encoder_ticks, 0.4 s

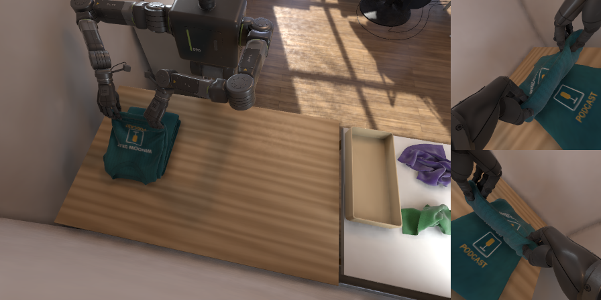R joints 112 90 -114 130 -112 53 -147, 390 -331 187, 4 1 -100, 97 25 4, 2, tips 21 62 116, 23 81 129, 4 77 126, -12 76 122, -27 78 109. L joints 98 2 -100 105 50 -75 90, 412 -145 185, 9 -4 -99, -92 38 -10, 3, tips 15 -31 125, 21 -51 126, 3 -49 126, -13 -47 122, -28 -48 109. Torso joints 314. Base. Camera 840 287 1070, -39 -11 -92, -24 97 -1
3325,3069,751,3523,773,2646,370,2,21,62,116,23,81,129,4,77,126,-12,76,122,-27,78,109,3160,2068,910,3238,2613,1198,3076,3,15,-31,125,21,-51,126,3,-49,126,-13,-47,122,-28,-48,109,314,0,0,2048

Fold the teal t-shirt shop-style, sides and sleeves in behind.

3301,3112,733,3570,712,2637,397,0,20,75,106,22,65,128,4,73,126,-13,75,122,-27,78,109,3147,2044,886,3265,2595,1159,3145,0,20,-72,106,18,-28,115,5,-37,119,-12,-47,121,-28,-48,109,311,0,0,2048
